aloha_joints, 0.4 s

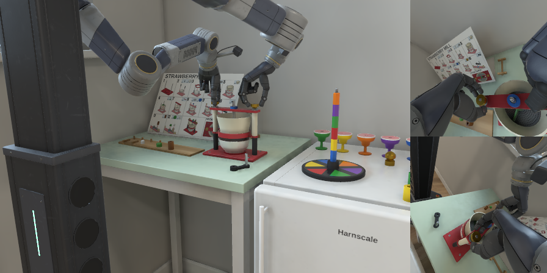R joints 17 71 -68 33 97 -94 -104, 570 -129 1040, 0 0 -100, -45 89 0, 28, tips 15 25 124, 24 69 125, 6 68 125, -10 40 66, -22 39 60. L joints -60 48 54 74 -58 -72 34, 572 27 1040, 0 -1 -100, -89 -45 0, 28, tips 15 -25 125, 24 -68 125, 6 -68 125, -10 -41 66, -21 -40 59. Torso joints 753. Base. Camera -564 -654 1218, 82 53 -23, 53 -85 -3
[-1.052, 0.834, 0.945, 1.297, -1.009, -1.260, 0.600, 0.29, 0.015, -0.025, 0.125, 0.024, -0.068, 0.125, 0.006, -0.068, 0.125, -0.010, -0.041, 0.066, -0.021, -0.040, 0.059, 0.293, 1.231, -1.181, 0.574, 1.692, -1.636, -1.808, 0.29, 0.015, 0.025, 0.124, 0.024, 0.069, 0.125, 0.006, 0.068, 0.125, -0.010, 0.040, 0.066, -0.022, 0.039, 0.060, 0.753, 0.000, 0.000, 0.000]

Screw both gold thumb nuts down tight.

[-1.032, 0.892, 0.920, 1.182, -1.174, -1.344, 0.878, 0.30, 0.015, -0.025, 0.125, 0.023, -0.068, 0.125, 0.006, -0.068, 0.125, -0.010, -0.041, 0.066, -0.021, -0.039, 0.060, 0.170, 1.285, -1.188, 0.373, 1.681, -1.751, -2.059, 0.30, 0.015, 0.025, 0.124, 0.024, 0.069, 0.125, 0.006, 0.068, 0.125, -0.010, 0.040, 0.066, -0.021, 0.039, 0.060, 0.753, 0.000, 0.000, 0.000]
